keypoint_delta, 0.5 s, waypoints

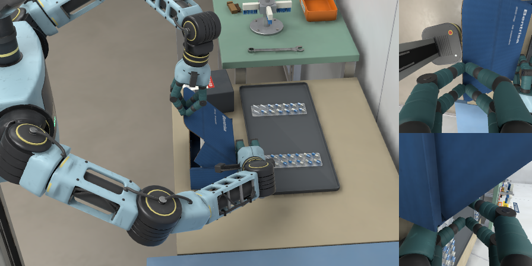R 83 1101 1270, -9 42 90, -4 -91 42, 0, tips 19 -5 131, 19 8 131, -19 6 131, -19 -7 131. L -64 950 1275, -20 98 0, 98 20 2, 0, tips 19 6 131, 19 -7 131, -19 -7 131, -19 6 131. Base. Camera 1961, -2 63 78, 100 3 0

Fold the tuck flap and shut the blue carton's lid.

R500500500t500505498i500493497m500493497r500507497 L468512501550502499540509498t500497498i500506497m500504498r500496498 B500500500
